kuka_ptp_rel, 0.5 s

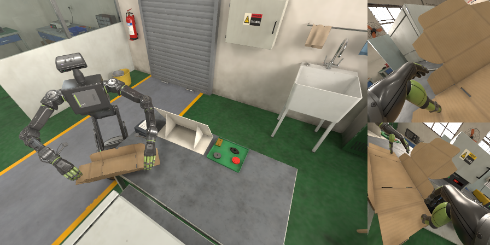R joints 61 38 -61 82 75 -39 -3, 627 -115 848, 19 29 -94, 76 56 33, 30, tips 15 24 124, 21 69 125, 4 70 125, -12 69 122, -28 73 109. L joints 70 45 -76 54 115 -22 -29, 720 313 849, 39 -30 -87, -87 19 -45, 93, tips 15 7 124, 21 -101 125, 4 -101 125, -13 -101 122, -28 -100 104. Torso joints 337. Base. Camera 1412 352 1825, -69 23 -69, 35 94 -3

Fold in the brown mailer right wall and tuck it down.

R: PTP_REL {A1 6.43, A2 -16.72, A3 6.41, A4 -37.65, A5 20.80, A6 -11.12, A7 -45.78}
R: GRIP(18.7)
R: SET_thumb({thumb_x -0.4, thumb_y 3.2, thumb_z -0.3})
R: SET_index({index_x 0.0, index_y -1.1, index_z -0.5})
R: SET_middle({middle_x 0.0, middle_y -0.2, middle_z 0.5})
L: PTP_REL {A1 1.39, A2 -0.34, A3 -6.98, A4 3.64, A5 -6.44, A6 6.40, A7 11.41}
